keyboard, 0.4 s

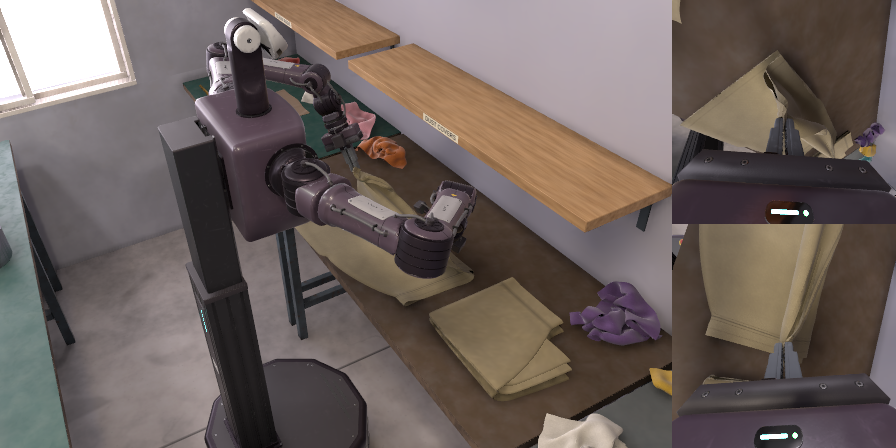R 204 1053 1277, -2 89 45, 63 -34 70, 3. L -12 1007 1646, 33 89 -30, 91 -39 -16, 3. Base. Camera 1176, -4 59 80, 100 7 0

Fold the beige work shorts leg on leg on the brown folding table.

R> a18 f19 s9 k4 q5 j4 x3 L> a27 f30 s13 e9 j5 x3
